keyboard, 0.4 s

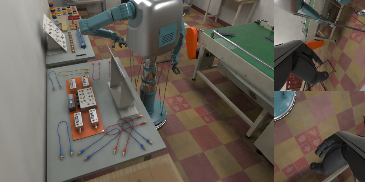R 474 1191 1638, 59 70 -40, -37 67 64, 25, tips 15 27 124, 21 67 125, 4 67 126. L -114 846 1582, -7 86 51, -97 7 -24, 13, tips 15 -27 124, 15 -66 125, 6 -43 74. Base. Camera 1795, 1 67 75, 100 -2 0

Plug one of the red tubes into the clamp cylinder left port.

L> a59 f56 s38 i10 e5 x1
